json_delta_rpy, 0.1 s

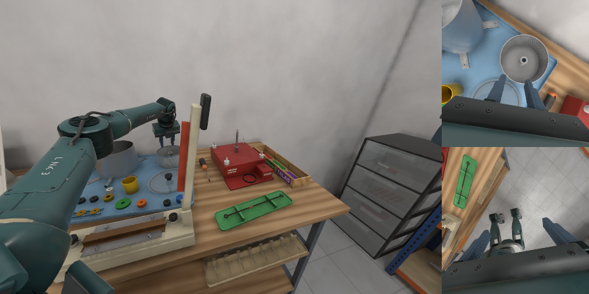R 369 -193 1226, 0 0 -100, 0 -100 0, 110. L 608 564 992, 21 35 -91, 85 -53 0, 40. Base. Head 25 25. Camera 113 39 1286, 82 38 -42, 42 -91 0

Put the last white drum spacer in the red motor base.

{"base": {"forward": 2.4, "left": -14.2, "turn_left": 2.7}}
